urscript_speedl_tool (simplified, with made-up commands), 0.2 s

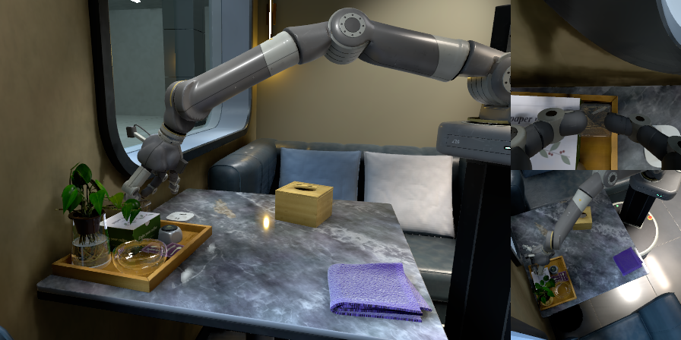R -282 265 870, -49 86 15, 29 0 96, 18, tips 0 -22 158, 30 125 157, 0 19 160, -30 121 160. Camera 354, 0 21 98, 100 -1 0

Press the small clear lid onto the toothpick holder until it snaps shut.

speedl(in_tool([-0.016, 0.000, 0.027, 0.00, 0.00, 0.00]), a=5)
rq_move(226)
set_thumb([0.000, 0.000, 0.000])
set_index([0.000, 0.000, 0.000])
set_middle([0.000, 0.000, 0.000])
set_ring([0.000, 0.000, 0.000])
